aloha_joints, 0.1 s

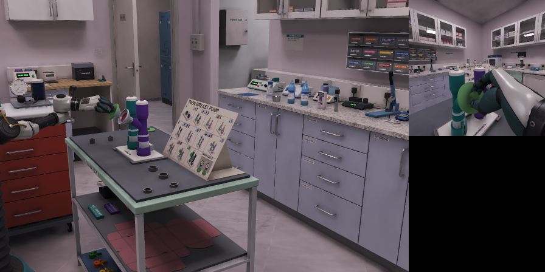R joints 0 28 98 -52 -63 118, 477 -509 234, 71 -44 -55, -7 -83 56, 13, tips 16 30 124, 24 58 125, 6 59 125, -10 40 64, -21 39 58. Torso joints 428. Base. Camera -967 -1839 613, 84 48 -26, 49 -87 0
[-0.008, 0.483, 1.710, -0.913, -1.097, 2.063, 0.14, 0.016, 0.030, 0.124, 0.024, 0.058, 0.125, 0.006, 0.059, 0.125, -0.010, 0.040, 0.064, -0.021, 0.039, 0.058, 0.428, 0.000, 0.000, 0.000]

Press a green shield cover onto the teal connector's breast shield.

[-0.021, 0.502, 1.725, -0.886, -1.098, 2.070, 0.00, 0.017, 0.051, 0.116, 0.021, 0.045, 0.121, 0.006, 0.050, 0.120, -0.010, 0.040, 0.061, -0.020, 0.039, 0.055, 0.427, 0.000, 0.000, 0.000]
